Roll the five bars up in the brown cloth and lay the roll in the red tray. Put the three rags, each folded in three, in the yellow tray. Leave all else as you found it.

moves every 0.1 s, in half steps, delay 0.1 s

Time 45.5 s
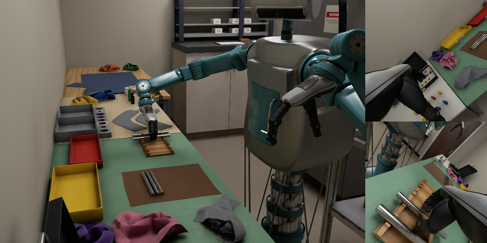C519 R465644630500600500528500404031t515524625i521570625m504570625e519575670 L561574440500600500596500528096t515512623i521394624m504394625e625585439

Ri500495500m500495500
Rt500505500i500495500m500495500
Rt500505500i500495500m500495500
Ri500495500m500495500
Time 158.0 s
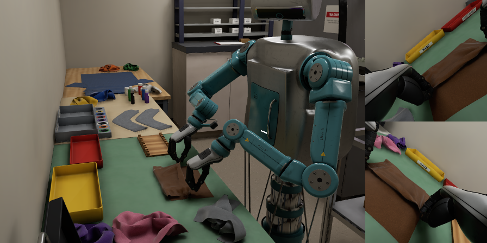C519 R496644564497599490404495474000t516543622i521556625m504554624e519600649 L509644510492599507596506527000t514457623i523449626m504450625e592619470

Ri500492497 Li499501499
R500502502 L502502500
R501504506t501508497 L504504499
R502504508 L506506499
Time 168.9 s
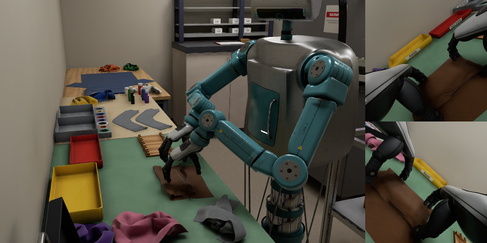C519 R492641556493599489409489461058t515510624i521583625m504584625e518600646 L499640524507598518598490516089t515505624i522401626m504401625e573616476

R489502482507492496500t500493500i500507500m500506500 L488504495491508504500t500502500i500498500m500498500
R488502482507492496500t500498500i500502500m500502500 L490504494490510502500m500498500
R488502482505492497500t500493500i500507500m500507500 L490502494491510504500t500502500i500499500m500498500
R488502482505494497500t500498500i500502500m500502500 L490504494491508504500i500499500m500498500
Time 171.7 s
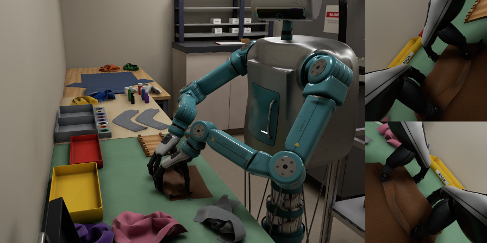C519 R484648547503600502418504443071t517506626i521593626m504591625e511597633 L491648519504600500600496494073t517496626i521408626m504408625e570613473

R495502497500494498500t499515499i500487500m500496500 L494502499500504500500t499485499i500511500m500503500
R493502498t498516499m500496500 L496502499500506500500i500511500
R494502499500496500500t498517499i501486500m500496500 L496502499t499484499i500512500m500502500
Rt498518499m500497500 L496500499t499483499i501513500m500503500
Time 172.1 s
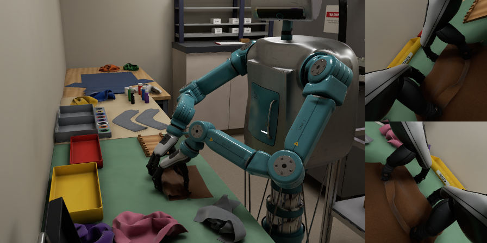C519 R483648546504600502419505441069t519505625i520592626m504587625e510596633 L490648519505600499599495491070t518495625i520408626m504412625e569612473

Rt497517499 Lt498483499i501514500m500503500
Rt497516499i501488500 Lt498482499i501514500m500503500
R500502500t497514499 Lm500503500
Rt496512499i501490500 Lt497485499i501513500
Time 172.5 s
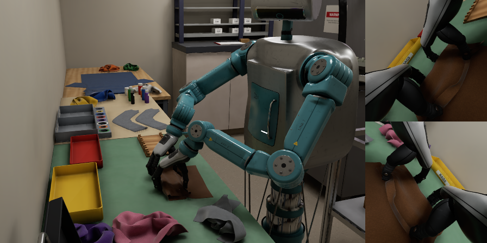C519 R482648546504600503419504441068t519506625i520592625m504587625e510596633 L490648519505600499599495491068t519495625i520409625m504413625e569612473

Rt496510499i501491500m500499500 Lt497487500i501511500m500502500
Rt496508500i501492501 Lt497489500i501510500m500501500
Rt496507500i501493501 Lt497491500i501508500
Rt496506500i501494501 Lt497493500i501507500m500499500
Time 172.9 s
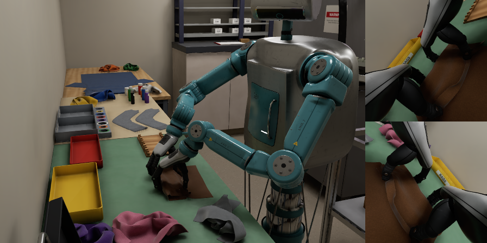C519 R482648546503600503419504441069t519505624i520592625m504587625e510596633 L490648519505600499600495491069t518495625i520409625m504414625e569612473

Rt496505500m500501500 Lt497495500i501506500
Rt496504500i501495500
Rt496503500 Lt497496500i501505501
L500502500m500499500
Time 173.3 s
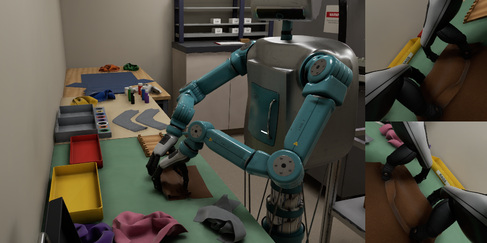C519 R482648546504600503419504441070t518504624i520592625m504587625e510596633 L490648519505600499599495491070t518496625i520409625m504413625e569612473

Ri501496500 Lt497497500
R500500500500498500500 L500502500500502500500t497495500i501506500
Rt498503500 Lt497493500i501507500m500501500
Lt498491500i500509500
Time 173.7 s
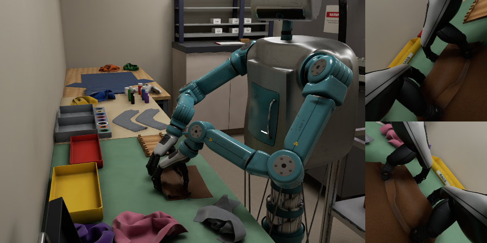C519 R482648546504600503420505441071t517504624i521592625m504587625e510596633 L490648519505600499599495491071t518496625i520409625m504412625e569612473

hold
Lt498493500i501507501
Lt498494500
Lt497496500i501506500m500499500
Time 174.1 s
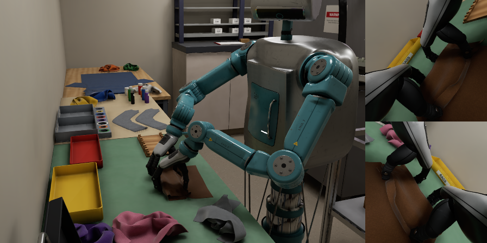C519 R482648546504600503420505441071t517503624i521592625m504588625e510596633 L490648519505600499599495491070t518496624i520408625m504413625e569612473

Li501505500
hold
Lt498497500
R500502500
hold
Lt498497500i500504500
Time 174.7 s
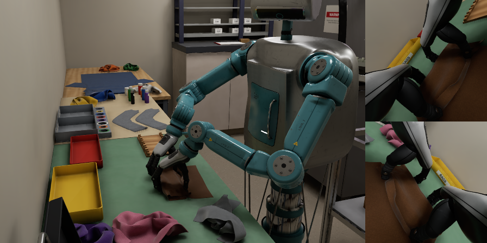C519 R482648546504600503420504441071t517503624i521592625m504587625e510596633 L490648519505600499599495491072t517497624i521408625m504412625e569612473

hold
Lm500499500
hold
Li501504501
hold
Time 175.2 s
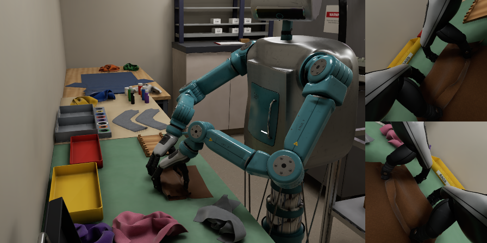C519 R482648546504600503420504441071t517503624i521592625m504588625e510596633 L490648519505600499599495491072t517497624i520408625m504412625e569612473

hold
hold
Lt498495500i500506500m500501500
Lt498494500
hold
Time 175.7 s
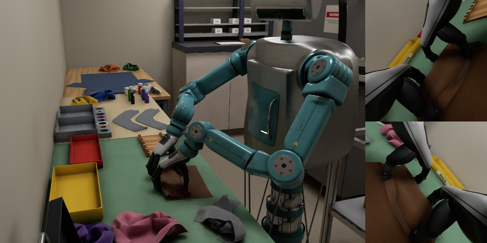C519 R482648546504600503420504441071t517503624i521592625m504588625e510596633 L490648519505600499599495491072t517497624i521408625m504411625e569612473

hold
Lt498496501
Li501505501
Lt498497500
Lt498495500i501506501
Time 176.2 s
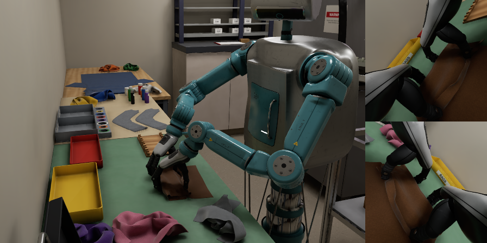C519 R482648546504600503420504441071t517503624i521592625m504588625e510596633 L490648519505600499599495491072t517497625i520408625m504412625e569612473

Lt499490500i500509500m500502500
Lt499487500i500510500m500503500
Lt499489500m500502500
Lt499491500i501508500
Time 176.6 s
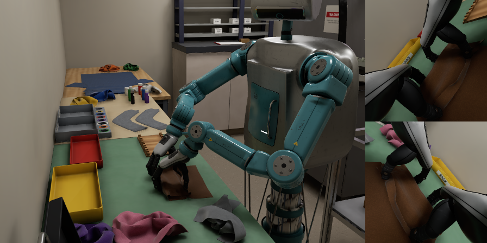C519 R482648546504600503420504441071t517503624i521592625m504588625e510596633 L490648519505600499599495491070t517497624i520409625m504413625e569612473

Lt498493500i501507500m500499500
Lt498494501i501506501
Lt498495500
Lt498496500i500505501
Lt498494500i500507500
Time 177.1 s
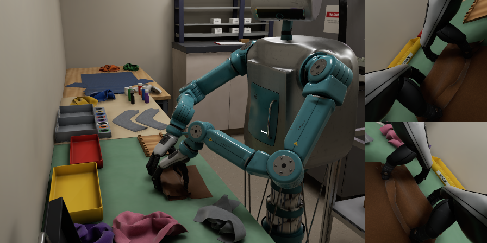C519 R482648546504600503420504441071t517503624i521592625m504588625e510596633 L490648519505600499599495491071t517497625i521408625m504413625e569612473

Lt499491500i500508500m500501500
Lt499492500
Li501507500
Lt498494501i501506501m500499500
